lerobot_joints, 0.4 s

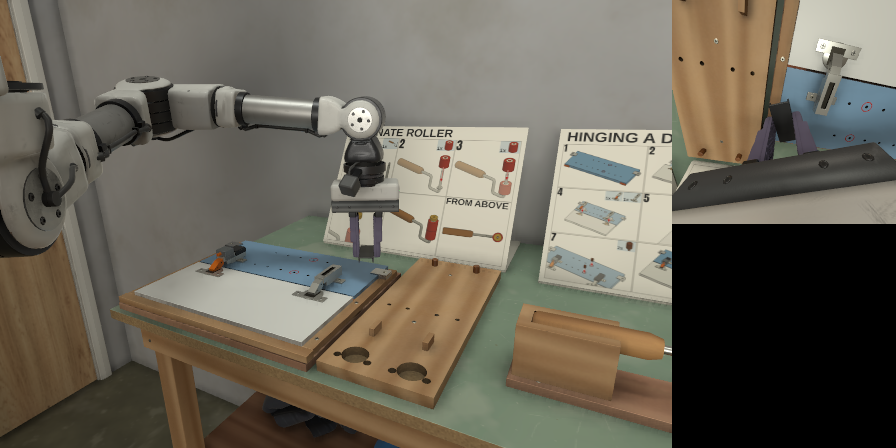R joints -33 102 93 106 79 84 84, 701 -166 72, 0 0 -100, -42 91 -1, 25. Torso joints 629. Base. Camera 65 -495 344, 81 50 -30, 51 -86 -4
{"j1.pos": -33.3, "j2.pos": 101.8, "j3.pos": 92.8, "j4.pos": 105.8, "j5.pos": 79.5, "j6.pos": 83.9, "j7.pos": 83.8, "grip.pos": 22, "t1.pos": 629.0, "forward.pos": 0.0, "left.pos": 0.0, "turn_left.pos": 0.0}

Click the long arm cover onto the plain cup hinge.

{"j1.pos": -43.6, "j2.pos": 100.4, "j3.pos": 91.3, "j4.pos": 116.1, "j5.pos": 81.1, "j6.pos": 84.2, "j7.pos": 106.3, "grip.pos": 0, "t1.pos": 629.0, "forward.pos": -0.2, "left.pos": -0.1, "turn_left.pos": 0.0}
